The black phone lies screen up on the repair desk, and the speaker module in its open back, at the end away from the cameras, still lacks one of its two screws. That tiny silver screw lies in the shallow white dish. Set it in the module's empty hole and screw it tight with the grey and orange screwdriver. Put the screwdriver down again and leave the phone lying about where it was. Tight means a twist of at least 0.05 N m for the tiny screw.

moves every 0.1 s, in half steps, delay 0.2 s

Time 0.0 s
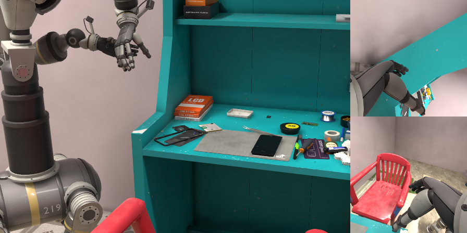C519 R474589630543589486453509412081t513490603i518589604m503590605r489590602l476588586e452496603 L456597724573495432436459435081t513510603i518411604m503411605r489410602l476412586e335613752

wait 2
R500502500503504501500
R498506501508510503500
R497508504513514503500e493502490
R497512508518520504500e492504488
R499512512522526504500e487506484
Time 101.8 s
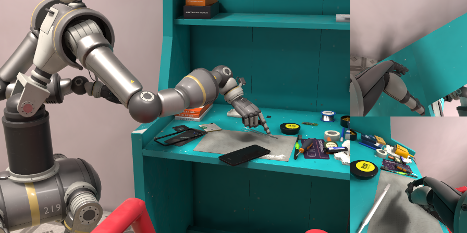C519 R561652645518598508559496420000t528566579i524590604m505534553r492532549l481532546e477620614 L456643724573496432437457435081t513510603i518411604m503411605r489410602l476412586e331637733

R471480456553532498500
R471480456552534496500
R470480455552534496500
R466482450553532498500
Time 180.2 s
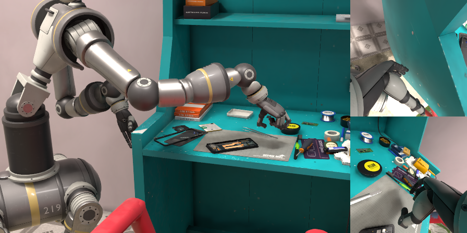C519 R576647632498599511595505471026t513513591i513565592m506537562r492534555l482533550e478608608 L464668675525541412469418453081t513510603i518411604m503411605r489410602l476412586e391663750

R579490496490522498500t500498500i500503500
R574490496490520498500t500494503i500506503
R561494496492516497500t500494505i500507505
R543496496495512498500
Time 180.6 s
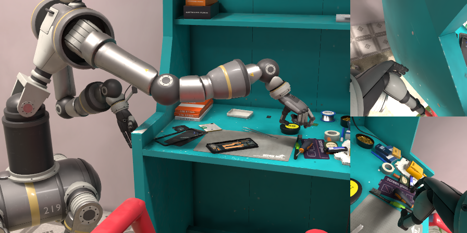C519 R596645630499600503589502454031t513509592i513569592m506537562r492534555l482533550e497609631 L464668675525541412469418453081t513510603i518411604m503411605r489410602l476412586e391663750

R523498497
R509498500497502499500
hold
hold
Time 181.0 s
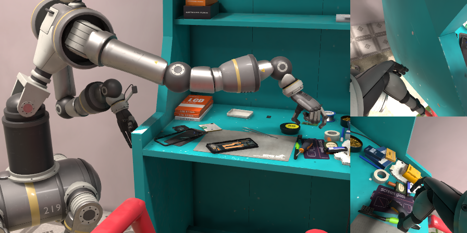C519 R602645630500600501586501449038t513505596i513574597m506537562r492534555l482533550e502605639 L464668675525541412469418453081t513510603i518411604m503411605r489410602l476412586e391663750

hold
Rt500499500i500501501m499500501
Rt500496504i501505505m499501512
Rt501491507i504510507m498514531
Rt500487507i505511506m499534540
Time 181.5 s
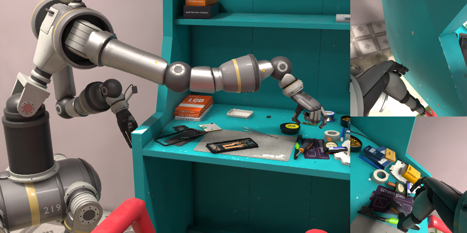C519 R602645630500600500586500449039t513504596i513575597m505537563r492534555l482533550e502605639 L464668675525541412469418453081t513510603i518411604m503411605r489410602l476412586e391663750

Rt500489504i505509503m500545531
Ri504504501m501538514
Rm502524502
Ri501500500m501512499
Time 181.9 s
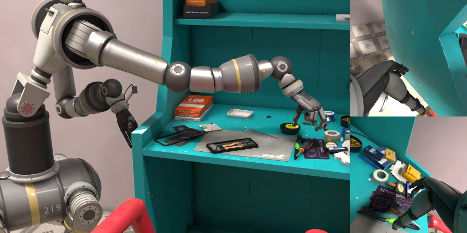C519 R602645630500600500586500449080t513490604i519589604m504578606r492534555l482533550e502605639 L464668675525541412469418453081t513510603i518411604m503411605r489410602l476412586e391663750

hold
hold
Rm500501500
hold
hold
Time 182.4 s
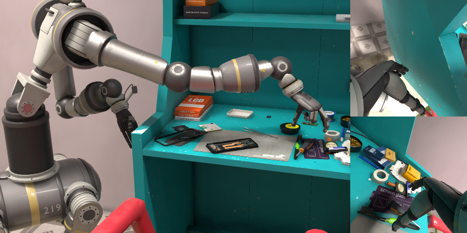C519 R602645630500600500586500449081t513490603i520589604m505590605r492534555l482533550e502605639 L464668675525541412469418453081t513510603i518411604m503411605r489410602l476412586e391663750

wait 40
R500504500t499505501i500495501m500497500
R500508500t499507501i500493501m500494500
R498514501t499508501i500493501m500491500
R498516501t500507500i500493500m500489500
R498516501500502500500t500508500i500492500m500489500
R498518501t500510500i500490500m500489500
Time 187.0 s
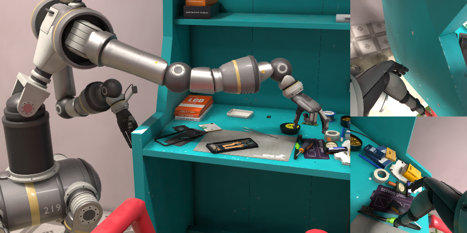C519 R601647630500600500586500449072t512497605i520582605m505583605r492534555l482533550e502606639 L464668675525541412469418453081t513510603i518411604m503411605r489410602l476412586e391663750

R498518501t500511500i500490500m500489500
R500518500t500505500i500495500m500495500
R500514500t500504500i500495500m500495500
R500512500t500504500i500496500m500497500
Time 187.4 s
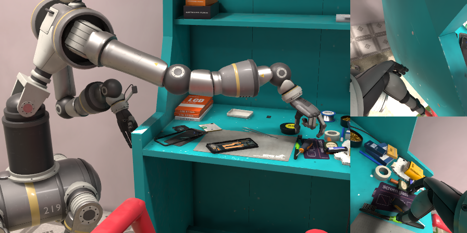C519 R601650630500600500585500448052t512507605i520572605m505571605r492534555l482533550e502607640 L464668675525541412469418453081t513510603i518411604m503411605r489410602l476412586e391663750

R500508500t501510499i500495500m500495499l500500499
R500506500t500499500i500499500m500499500l501500500
R500508500t500501500i500499500
R500512500t500498500
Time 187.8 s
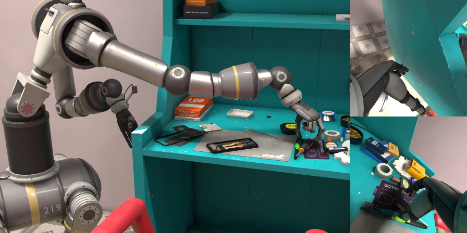C519 R601653630500600500585500448040t513513605i520566605m505566605r492534555l482533550e502608641 L464668675525541412469418453081t513510603i518411604m503411605r489410602l476412586e391663750

R500516500
R500518500
R500516500
R500512500
